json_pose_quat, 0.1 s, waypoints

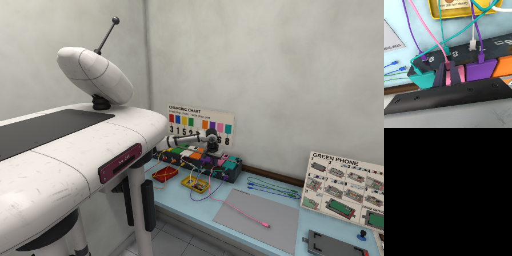R 784 -235 114, 30 -6 -95, 17 98 0, 11. Base. Camera -324 -475 752, 89 31 -34, 34 -94 2
{"arm": {"position": [0.784, -0.235, 0.114], "rotation": [0.151, 0.086, 0.985, -0.015], "gripper": 0.011}, "base": [0.000, 0.000, 0.000]}

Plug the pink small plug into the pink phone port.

{"arm": {"rotation": [0.152, 0.090, 0.984, -0.010], "gripper": 0.023}}
